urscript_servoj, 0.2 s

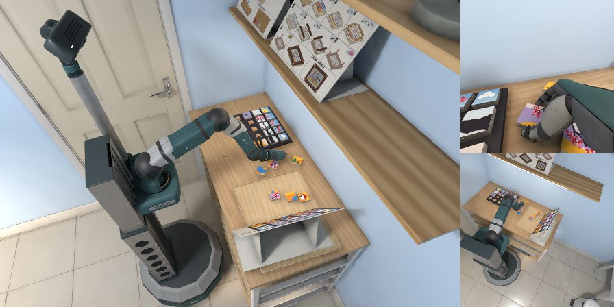R joints -5 65 93 -31 57, 733 100 15, 40 54 -74, 80 -60 0, 31, tips 15 15 125, 15 77 126, 6 44 74. Torso joints 677. Base. Camera 178 -784 1227, 19 62 -76, 93 -35 -6
servoj([-0.0938, 1.1315, 1.6163, -0.5492, 0.9912])
rq_move(174)
set_thumb([0.015, 0.015, 0.125])
set_index([0.015, 0.077, 0.126])
set_middle([0.006, 0.044, 0.074])
set_torso([0.677])
set_base([0.000, 0.000, 0.0000])

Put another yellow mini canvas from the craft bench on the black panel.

servoj([-0.0942, 1.1274, 1.6120, -0.5265, 0.9754])
rq_move(215)
set_thumb([0.015, 0.020, 0.124])
set_index([0.016, 0.073, 0.125])
set_middle([0.006, 0.044, 0.071])
set_base([0.000, 0.000, -0.0003])
